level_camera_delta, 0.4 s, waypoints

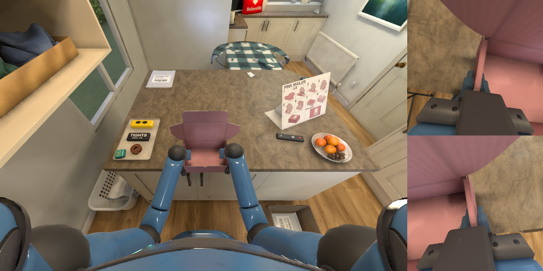R 128 727 437, -1 88 47, 100 0 2, 13. L -112 727 428, 0 88 47, 100 0 1, 13. Base. Head 0 52. Camera 1686, 0 78 62, 100 0 0

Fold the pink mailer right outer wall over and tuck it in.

R500499501500500500487 L500500500500500500487 B501501500
